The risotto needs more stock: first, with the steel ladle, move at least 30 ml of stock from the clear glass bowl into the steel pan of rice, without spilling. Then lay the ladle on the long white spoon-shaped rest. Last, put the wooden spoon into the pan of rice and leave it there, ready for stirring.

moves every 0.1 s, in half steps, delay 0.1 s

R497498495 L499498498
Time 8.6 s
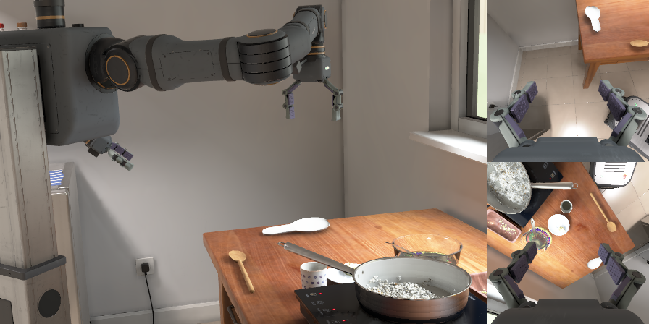C512 R534555626500600500416500555106e505514551 L403602759574564518517509402106e315573681

R497494495 L497494500
R497480495e500484500 L497480500e503484500
R498462497e500466500 L497462500e503466500
R498444497e500448500 L499444498e503448500
R497432495e500438500 L498432497e501440502
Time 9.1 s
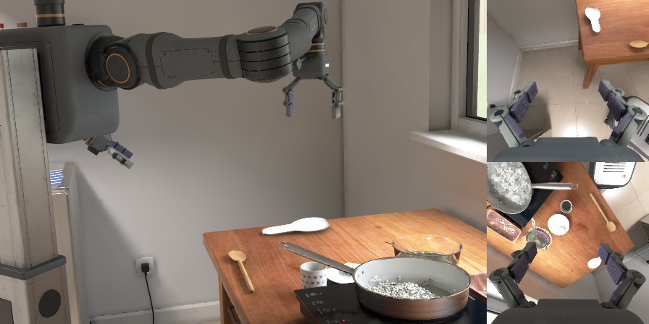C512 R534552626500600500416500555106e505512551 L403599759574564518517509402106e315570681

R495432496e499436498 L498430497e500440503
R495434496e500438500 L497434500e501440502
R496438498e500440500 L497438500e504442502
R498444497e500444500 L497444500e504446499
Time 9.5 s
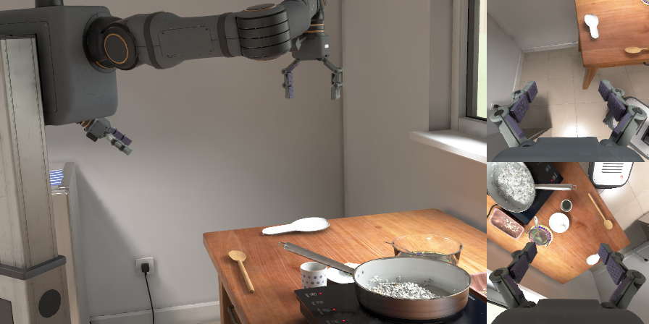C512 R534542626500600500416500555106e505502551 L403588759574565518517509402106e314560682

R498458497e501452502 L499456498e508452497
R498476497
hold
hold
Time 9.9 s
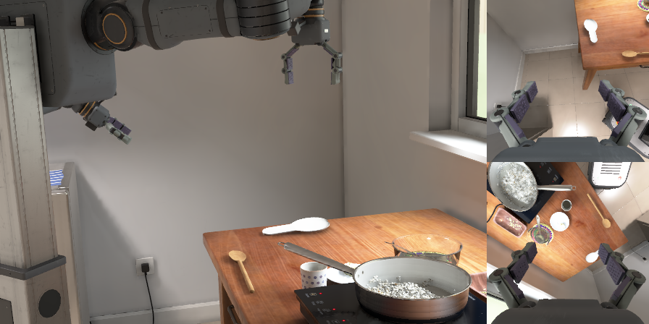C512 R534534626500600500416500555106e505493551 L403581759574564518517509402106e315551681

hold
hold
hold
R499500496502500499500
R509506499502500496500
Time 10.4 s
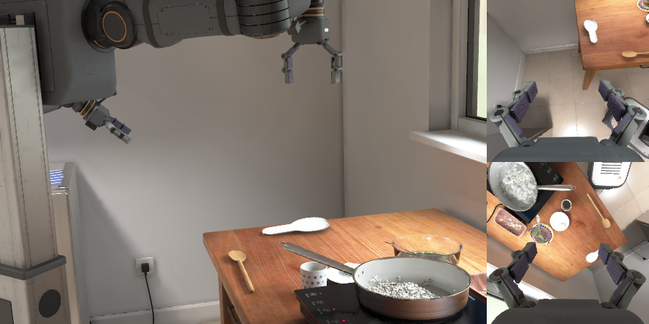C512 R534534626500600500416500555106e505493551 L403581759574564518517509402106e315551681

R520516503504500492500e503518505
R533528508505500487500e503536508
R547538513506498481500e503552508
R559546517507498475500e501562512
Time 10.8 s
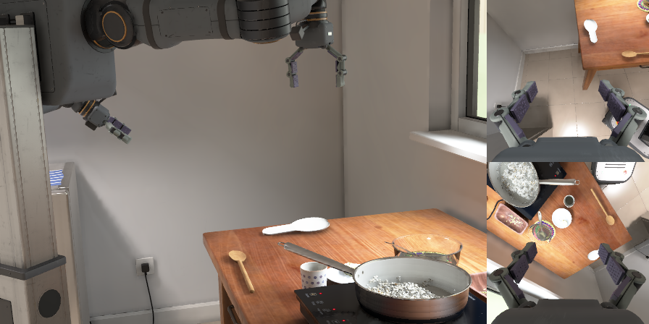C512 R538537627504600502416503555106e505495552 L403581759574564518517509402106e315551681

R571556520509498471500e502568513
R580562522510498466500
R585570523508498463500
R587574522504496458500
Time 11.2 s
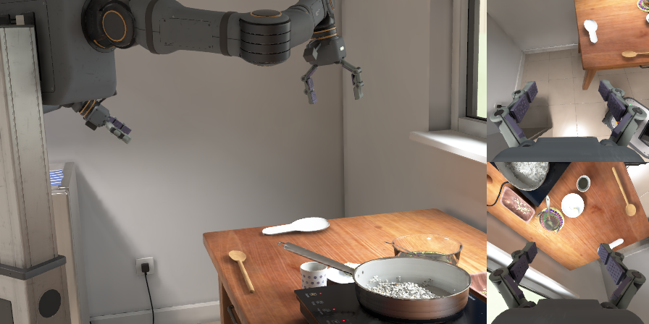C512 R550547631520598507417513554106e505506554 L403581759574564518517509402106e315551681

R587578522502496454500
R583580519499496451500
R575582515496496449500
R564580513490494448500
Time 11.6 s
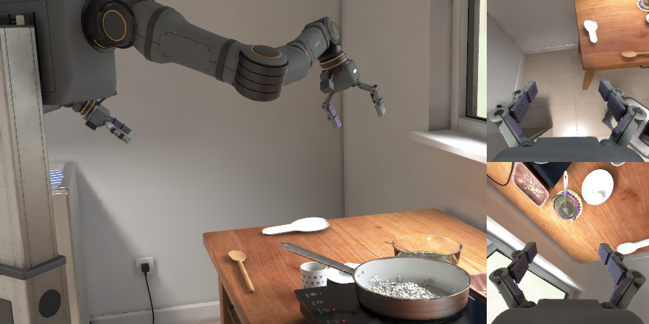C512 R565560635543590508421532552106e503522559 L403581759574565518517509402106e315551681

R553578512483492448500
R538574512478490449500
R524570513475488451500
R508568511471486452500
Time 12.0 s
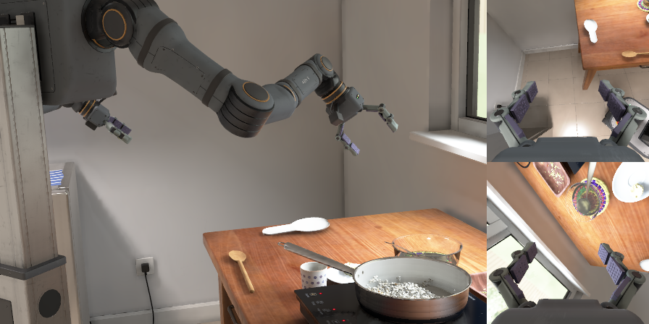C512 R574573637566575503432558545106e495540566 L403581759574565518517509402106e315551681

R500570500465488454500
R499584474457490457500
R498600442450490462500
R494612423447488467500
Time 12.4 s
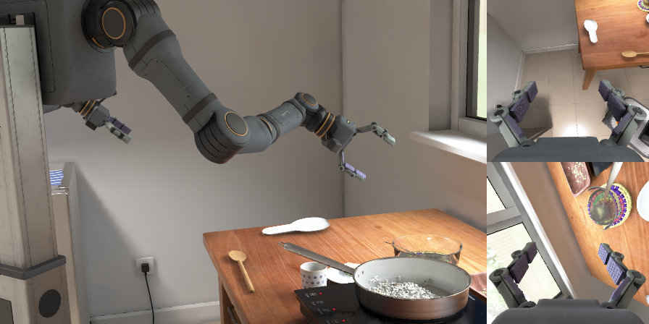C512 R575586636582557495447580526106e483554572 L403581759574564518517509402106e315551681

R485614420444484474500
R473608428448480478500
R464600440450478484500
R461588452457476489500
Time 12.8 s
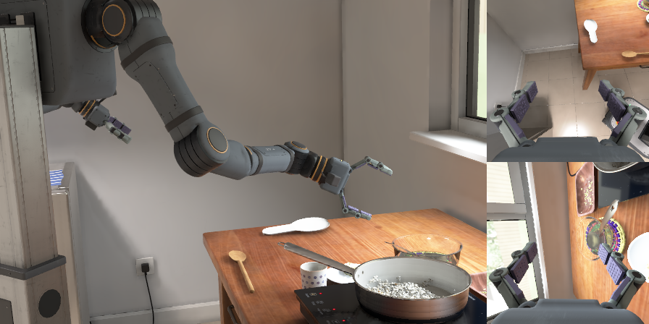C512 R573604624591540488459591495106e472560571 L403581759574565518517509402106e315551681

R462574464464478494500
R467560472470482497500
R475544479479486498500
R483528487487492499500
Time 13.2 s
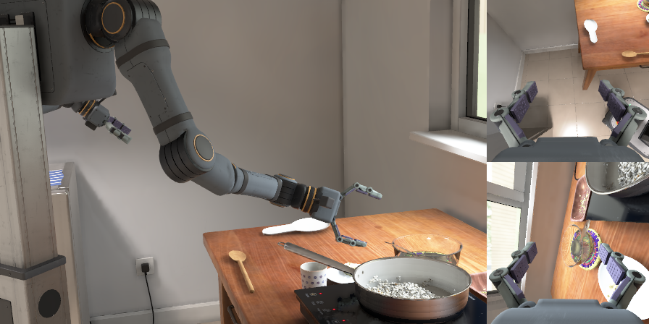C512 R567617618594534491465589471106e465562569 L403581759574564518517509402106e315551681

R490512493
hold
hold
hold
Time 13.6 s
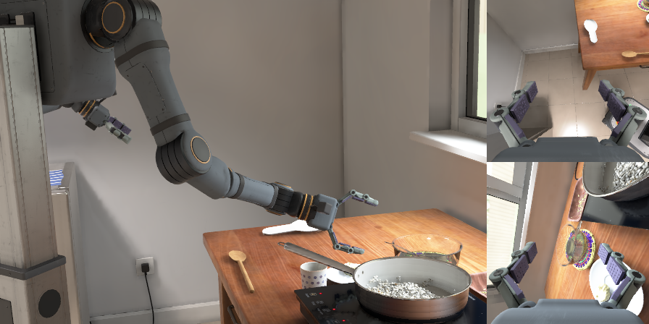C512 R566620617594534492466588467106e463563568 L403581759574564518517509402106e315551681

hold
hold
R499496498
R498496497
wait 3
R509508499500500500460
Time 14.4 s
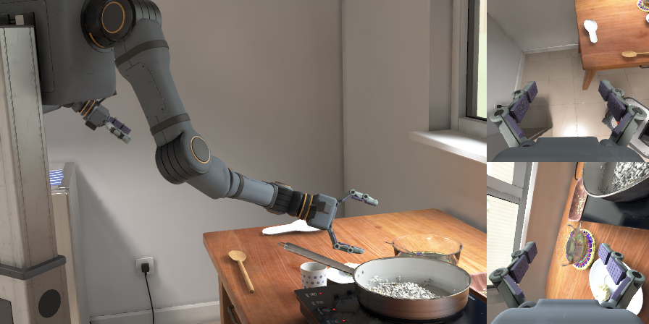C512 R565619617594534492466588467106e463563568 L403581759574564518517509402106e315551681

R519520499500500500460
R532536500500500500460
R539544499
R543544499500500500460
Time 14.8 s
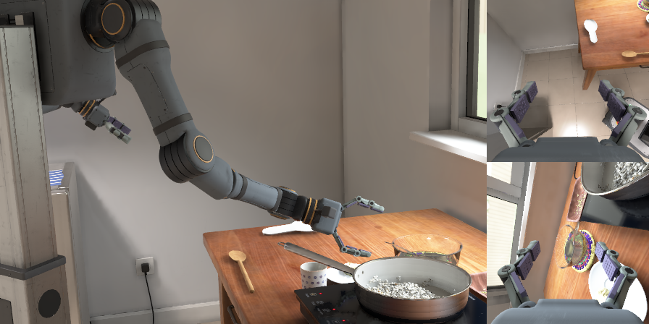C512 R569623617594533492466588467091e464563571 L403581759574564518517509402106e315551681

R545536497500500500460
R545528495500500500460
R545520495500500500460
R543514494500500500460
